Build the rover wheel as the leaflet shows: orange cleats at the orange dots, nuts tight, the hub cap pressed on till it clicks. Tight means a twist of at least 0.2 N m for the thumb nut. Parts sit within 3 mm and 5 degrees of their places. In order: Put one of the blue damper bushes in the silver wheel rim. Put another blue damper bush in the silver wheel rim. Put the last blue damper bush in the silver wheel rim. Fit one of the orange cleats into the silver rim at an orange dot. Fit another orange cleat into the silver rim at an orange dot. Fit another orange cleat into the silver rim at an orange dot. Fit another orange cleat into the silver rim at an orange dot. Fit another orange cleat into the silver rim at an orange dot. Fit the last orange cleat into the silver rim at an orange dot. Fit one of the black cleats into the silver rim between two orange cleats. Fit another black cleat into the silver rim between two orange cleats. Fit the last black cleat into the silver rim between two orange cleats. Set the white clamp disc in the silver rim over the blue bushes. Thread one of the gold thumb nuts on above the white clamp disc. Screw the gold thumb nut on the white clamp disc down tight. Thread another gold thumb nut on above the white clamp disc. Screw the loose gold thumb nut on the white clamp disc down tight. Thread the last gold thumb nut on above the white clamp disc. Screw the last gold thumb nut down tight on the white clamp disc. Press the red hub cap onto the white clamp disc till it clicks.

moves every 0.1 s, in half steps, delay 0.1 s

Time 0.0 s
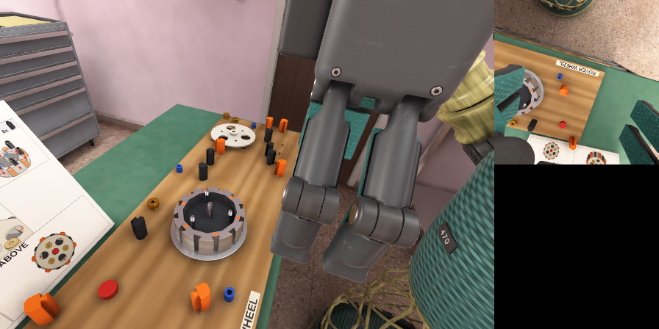C537 R517530284499600500471500404112e554480399

hold
R498512503500510500500
R495530508501524498460
R488558519501546498460
R481588530500572500460
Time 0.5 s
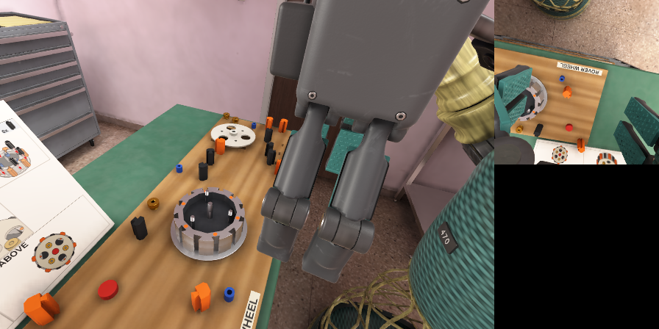C537 R517534285500600500459500409091e554480400

R476608539499586502460
R475616543500592500466
R472618544500594500500
R472618544500592500500
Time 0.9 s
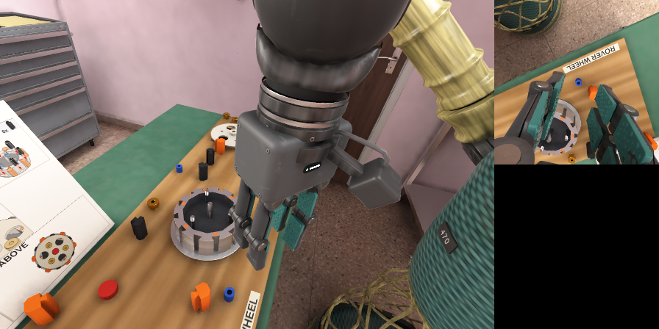C537 R511559294500600500411500454038e555481404

R476614542500588500500e501498498
R478608536502582501500
R484586525501564503500
R491560514501540503500
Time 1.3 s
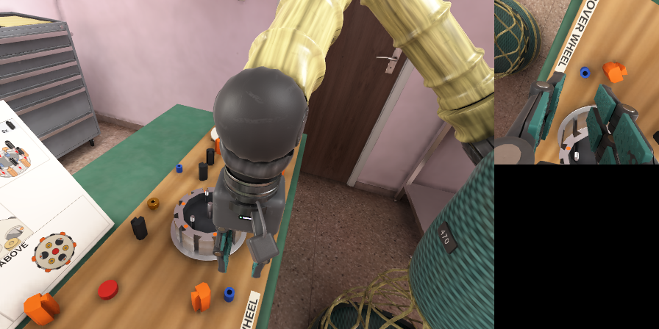C537 R506584302501600500401501517038e554481404

R497532508499520502500
R499512502
hold
hold
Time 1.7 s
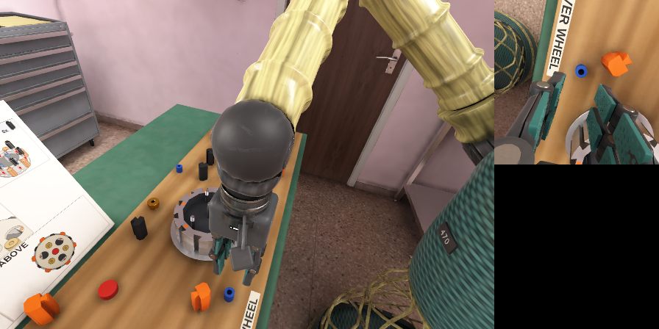C537 R505590304500600500405500530038e553482403

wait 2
R500512500
R500528500
R500542500501500498500
R500550500
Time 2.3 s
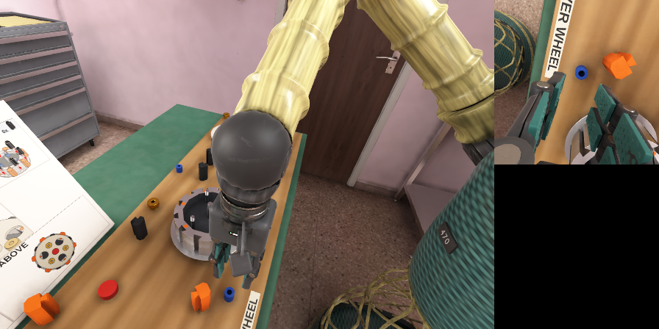C537 R505594304500600500404500530038e552483402

R499548502
R499540502
R500530500
R501520498
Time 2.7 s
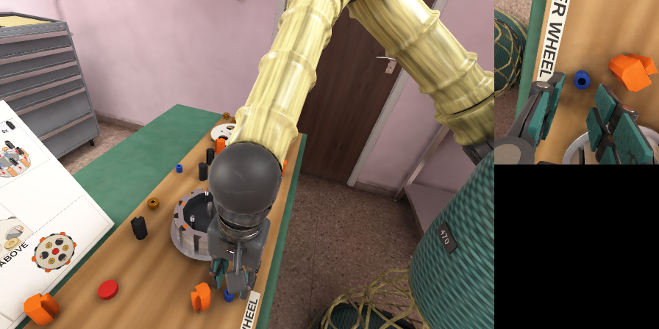C537 R505604304501600500404501530038e549488401

hold
R502502501
R502500501500500500462
R500500500
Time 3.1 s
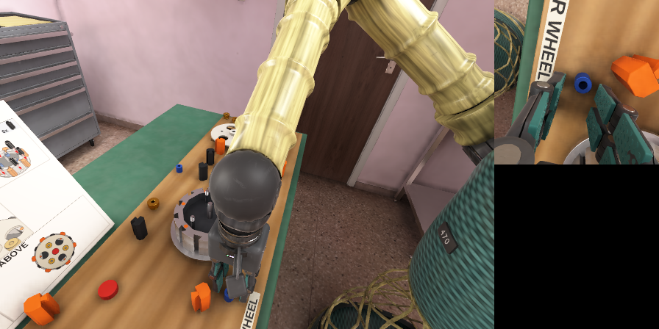C537 R505606304501600500404501530033e548489400

hold
hold
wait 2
R500482500
R499460502499502502500
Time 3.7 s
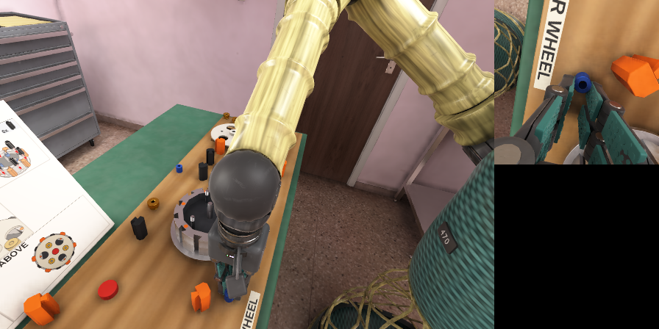C537 R505605304501600500404501530016e548488400

R496434507499506502500
R488418516500510500500e533462516
R472416537501518498500
R460426555501526498500
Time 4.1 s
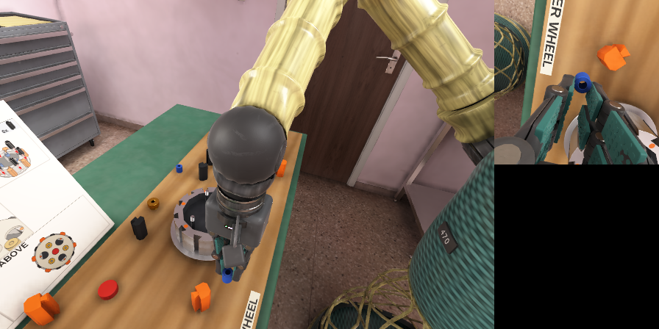C537 R503590307500600500406500535016e553483403

R449450574500532500500
R441476583502534501500
R442500577502532501500
R452514565502530501500
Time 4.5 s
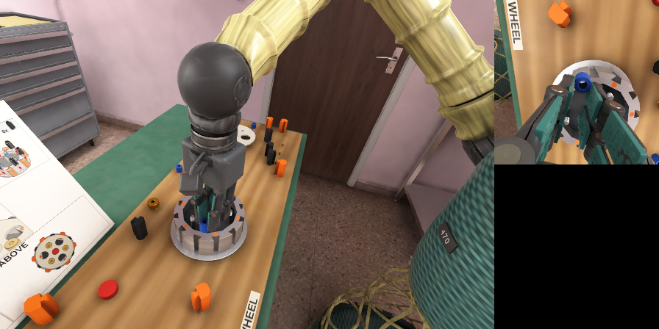C537 R491581324500600500418500557016e560480412

R468518544502522501500
R482518524500514500500
R492512509
R498508503
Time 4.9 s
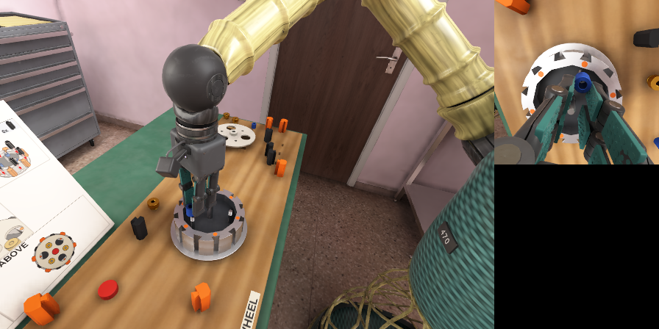C537 R485585332500600500427500568016e560482416

R502504501502500501500
hold
hold
hold
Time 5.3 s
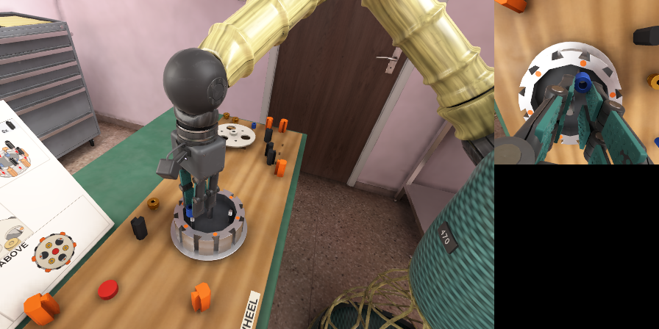C537 R485586333500600500427500568016e560482416

R501502498
R504504498
R504506500
R502506501
R500508500
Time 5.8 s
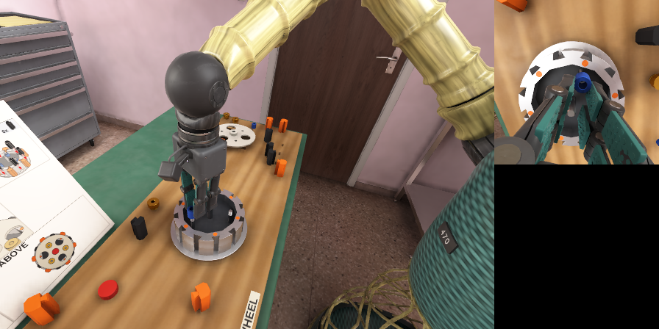C537 R486587333500600500427500568016e559482416

R501508498
R501508498
R500508500
R500506500
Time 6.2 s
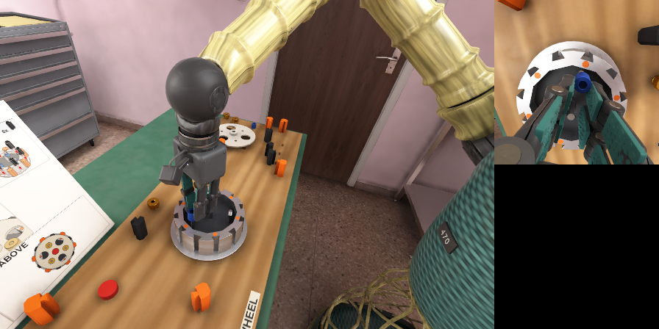C537 R486589332500600500427500568016e559483416

hold
hold
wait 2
R501518498
R501534498
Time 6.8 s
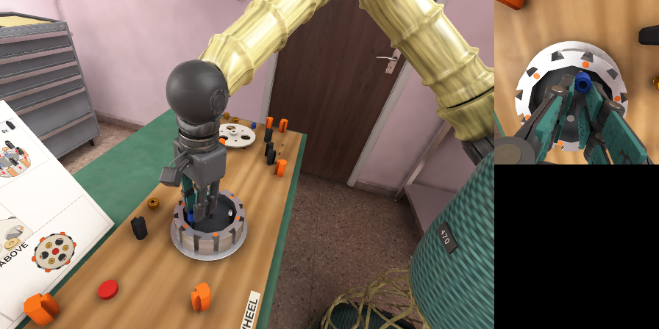C537 R486589332500600500427500568016e559483416

R500536500
R500526500500500500510
R502514501500500500507
Re500496496
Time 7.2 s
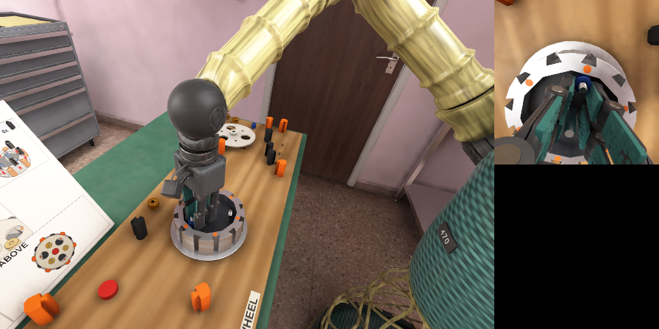C537 R486596332500600500427500568023e556486415

hold
hold
hold
hold
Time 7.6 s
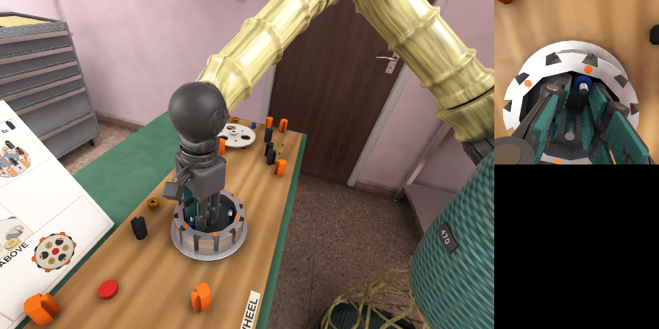C537 R486597333500600500427500568024e556486415

R501476498
R500452500500502500500
R495436511500514500500
R487434528500530500514
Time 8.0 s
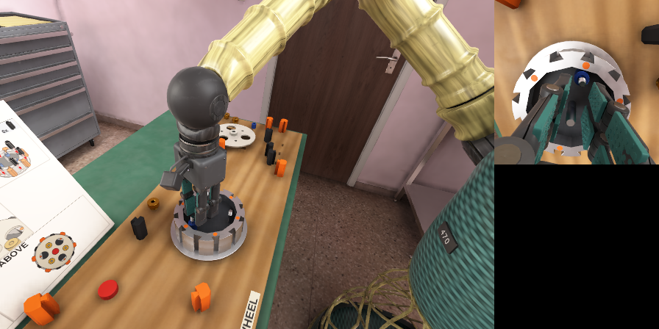C537 R485588334500600500430500572024e560482416

R473456558500556500500
R462486587501580498500
R454506603501590498500e520486510
R452514607500592500500e516488508
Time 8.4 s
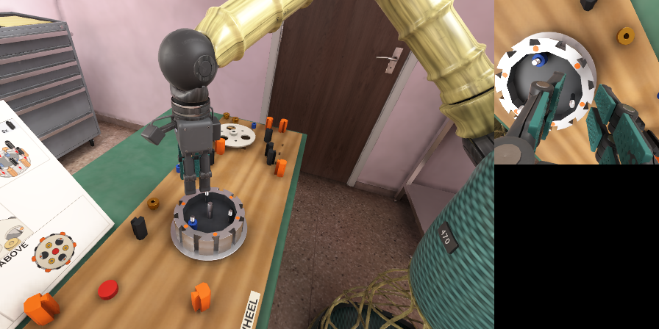C537 R478583351501600500478500597038e565478419

R452520607502590501500
R455526606502588501500
R460530593502582501500
R467530576502572501500
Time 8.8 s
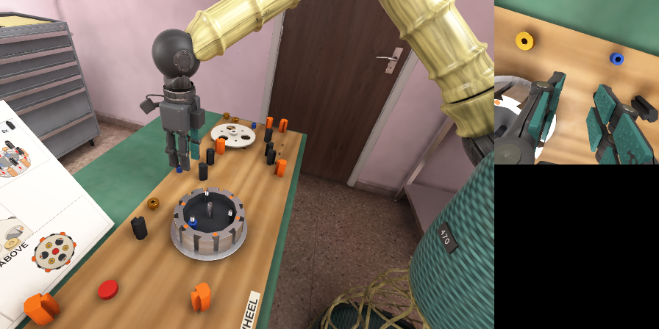C537 R468588374500600499543501590038e566478420

R478526550502552501500
R488522526502530501500
R495512508502512501500
hold
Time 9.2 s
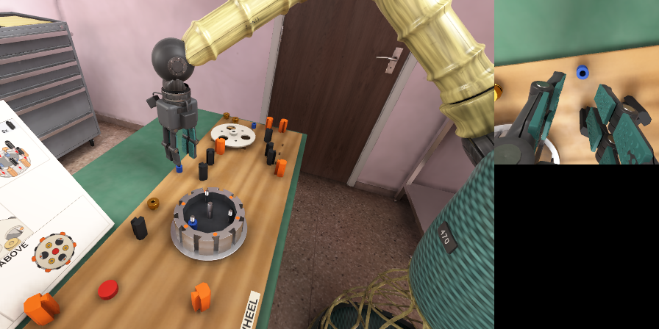C537 R465593381500600500566500575038e564479420

hold
hold
R502518501
R503534499e488510493
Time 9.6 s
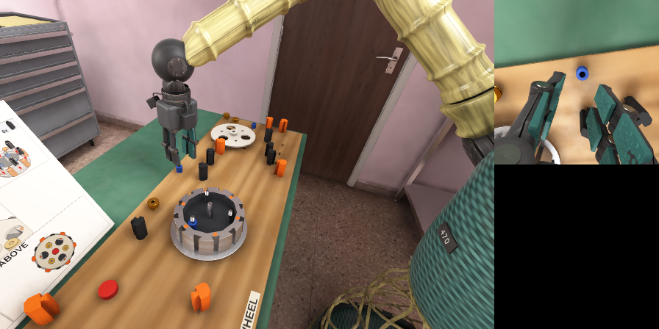C537 R465594381500600500566500575038e564480420

R503546499
R503548499
R503540499500502500500
R500526500
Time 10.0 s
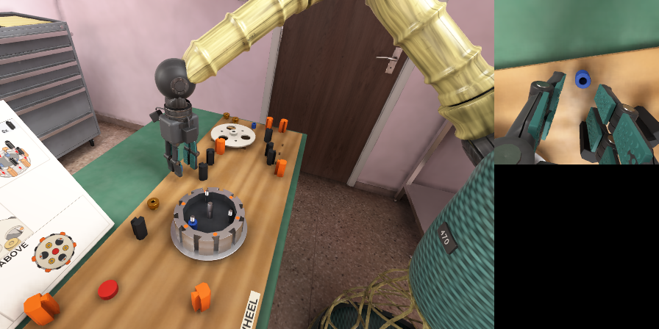C537 R465603381500600500566500575038e562482419

R500510500500500500500
hold
hold
R500500500500500500462
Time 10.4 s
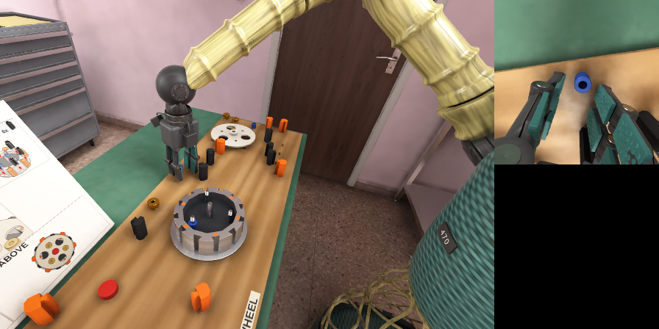C537 R465605381500600500566500575038e560484419

hold
hold
hold
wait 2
R499476497
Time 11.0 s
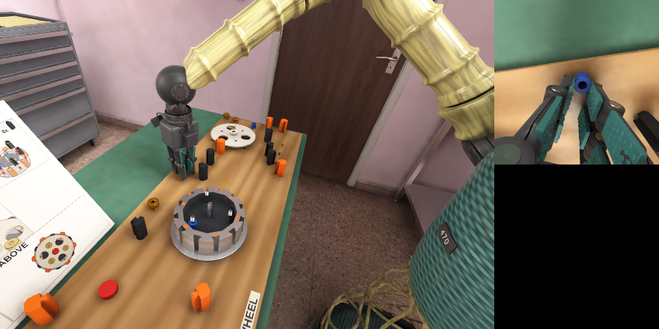C537 R465605381500600500566500575017e560484419

R500450496
R505420492500504500500
R510398485500508500500
R516386470500514500500e541438476
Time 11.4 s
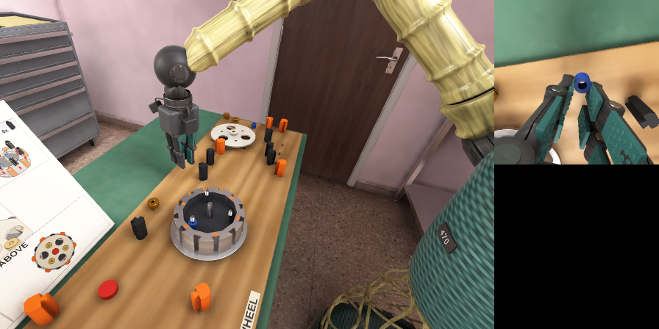C537 R466593380500600500568500574017e564479419

R525386457501520498500
R536394440501524498500
R543410428501528498500e540454478
R552434414501532498500e534462476
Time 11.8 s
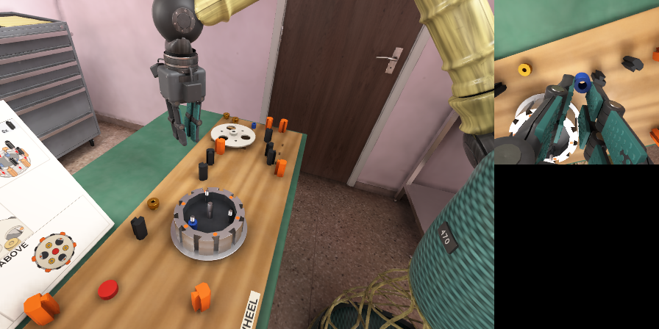C537 R472569369499600500579500562017e574465412

R558462404498536499500e523472479
R556510403498536499500e506482471
R550554416499534497500e485498472
R535586441499526497500e467522489
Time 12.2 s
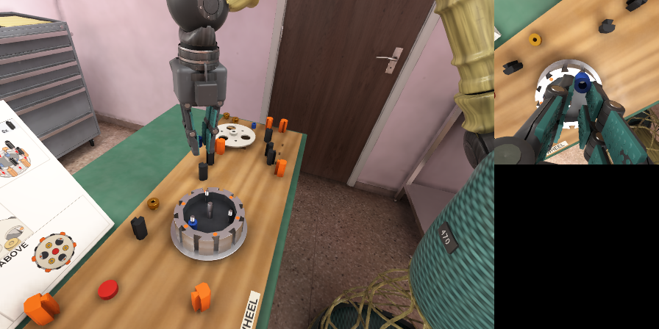C537 R484565349499600501592500539017e579458406

R519596467498516499500
R509578486
R505550496
R501526498
